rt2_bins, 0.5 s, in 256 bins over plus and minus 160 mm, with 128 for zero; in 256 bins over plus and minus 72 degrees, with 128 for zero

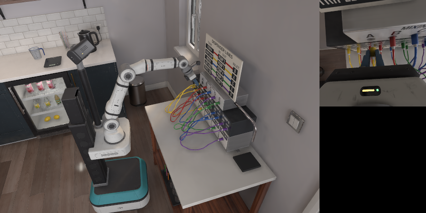R 711 106 1087, 51 7 -86, 14 -99 0, 15. Base. Camera 333 -1244 1997, 6 78 -63, 99 -12 -6

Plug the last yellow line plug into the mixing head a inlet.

0 139 132 129 128 128 128 254 128 128 128
